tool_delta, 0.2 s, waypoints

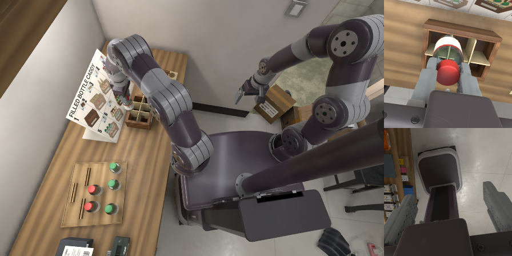R 341 685 478, 0 100 0, 99 0 13, 94. L -239 795 519, 0 100 -1, 12 1 99, 31. Base. Camera 1019, 11 90 42, 99 -12 0

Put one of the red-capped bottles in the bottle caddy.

R500500500500500500500 L490554500499500500490 B500500500
